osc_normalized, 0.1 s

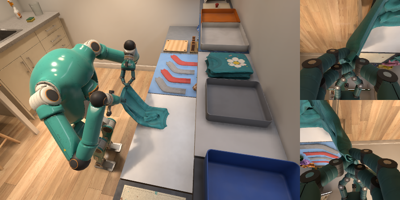R 357 -67 217, 2 69 -72, -100 1 -2, 0, tips 0 -7 145, 12 6 147, -12 -4 145. L 356 69 218, 2 -69 -72, 100 1 2, 0, tips 0 5 146, 12 -8 148, -12 -1 145. Base. Camera 711 -667 877, -20 67 -71, 97 21 -7

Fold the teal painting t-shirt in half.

[-0.028, 0.004, 0.000, -0.001, 0.006, -0.002, 1.00, 0.000, 0.000, 0.000, 0.000, 0.000, 0.000, 0.000, 0.000, 0.000, -0.026, 0.001, 0.000, -0.002, 0.012, 0.002, 1.00, 0.000, 0.000, 0.000, 0.000, 0.000, 0.000, 0.000, 0.000, 0.000, 0.000, 0.000, 0.000]
